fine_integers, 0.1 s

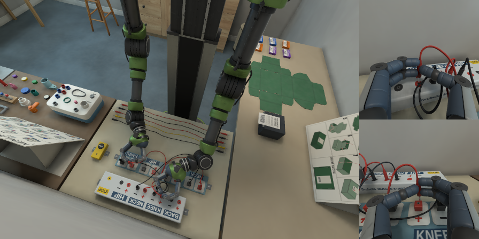R 508 -112 71, 100 -1 -3, -1 -100 7, 0, tips 0 -9 126, 12 7 130, -12 8 130. L 596 71 85, 96 -27 -3, -27 -96 -4, 0, tips 0 9 126, 12 -8 130, -12 -8 130. Base. Camera 664 124 810, -52 -10 -85, -28 96 6
50773,-11231,7103,22174,664,21450,0,0,-916,12554,1152,740,13044,-1151,828,13046,59603,7077,8531,21207,-3328,20694,0,0,879,12563,1151,-755,13034,-1151,-829,12990,0,0,0

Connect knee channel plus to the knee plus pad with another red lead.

50308,-11169,6587,21878,48,22315,0,0,689,11411,1151,-767,11984,-1152,-867,11850,59207,7147,8110,20513,-3214,21320,42,0,-728,11343,1151,827,11906,-1151,768,11966,-6,7,1
